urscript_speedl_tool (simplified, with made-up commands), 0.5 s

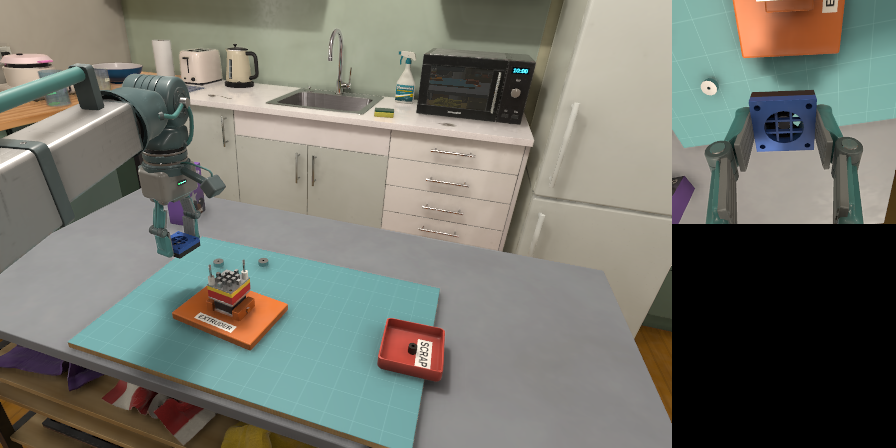R -249 356 594, 0 100 0, -44 0 -90, 47. Camera 1271, 2 47 88, 100 -4 0

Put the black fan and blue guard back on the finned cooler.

speedl(in_tool([0.163, 0.011, -0.025, 0.00, 0.00, -0.02]), a=5)
rq_move(146)
